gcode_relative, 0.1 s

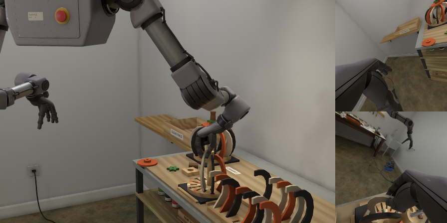R 336 -381 191, -2 8 -100, 8 99 8, 2, tips 14 39 124, 21 55 126, 5 56 125, -12 42 56, -28 40 51. L 372 324 259, 0 0 -100, -100 0 0, 96, tips 15 12 123, 26 -105 124, 5 -106 125, -16 -106 122, -40 -102 103. Base. Camera -1172 -693 697, 93 28 -21, 29 -96 0

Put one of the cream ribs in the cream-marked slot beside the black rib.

T1 G91 G1 X-0.7 Y0.0 Z-0.7 A0.0 B0.0 C0.0 S0.0
